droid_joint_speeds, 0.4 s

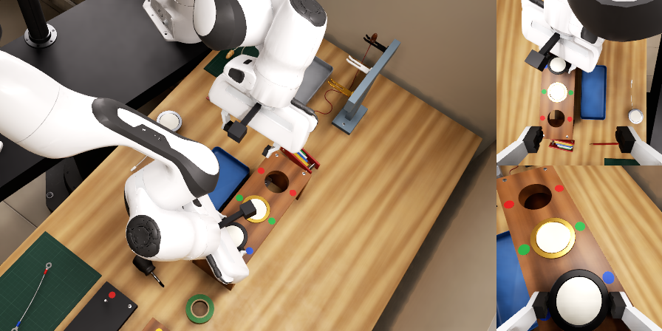R joints 7 25 19 112 54 26 81, 667 -52 145, 20 61 -77, 96 -26 4, 64. L joints 48 -1 -21 118 26 49 -65, 575 55 321, 10 -42 -90, -97 -23 0, 80. Camera 865 -366 1221, -24 38 -89, 68 72 12

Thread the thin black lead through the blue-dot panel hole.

[0.26, 0.01, -0.26, -0.05, -0.52, 0.05, 0.52, 0.33, 0.00, 0.00, 0.00, 0.00, 0.00, 0.00, 0.00, 0.00]
